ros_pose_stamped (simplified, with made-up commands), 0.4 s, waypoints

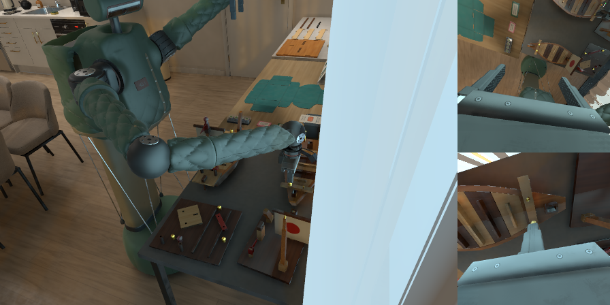R 842 -134 102, 0 0 -100, 3 -100 0, 0. L 522 198 623, 0 0 -100, 14 -99 0, 110. Camera 1043 -1044 907, -36 73 -58, 92 39 -8
right_pose: {position: {x: 0.8418, y: -0.1340, z: 0.1024}, orientation: {x: -1.000, y: -0.013, z: 0.000, w: 0.001}}
right_gripper: {position: 0.0000}
left_pose: {position: {x: 0.5225, y: 0.1981, z: 0.6229}, orientation: {x: -0.998, y: -0.069, z: 0.001, w: 0.001}}
left_gripper: {position: 0.1100}

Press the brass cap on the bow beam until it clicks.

right_pose: {position: {x: 0.8410, y: -0.1343, z: 0.0874}, orientation: {x: -1.000, y: -0.013, z: -0.001, w: -0.003}}
left_pose: {position: {x: 0.5224, y: 0.1981, z: 0.6230}, orientation: {x: -0.998, y: -0.068, z: -0.002, w: 0.001}}
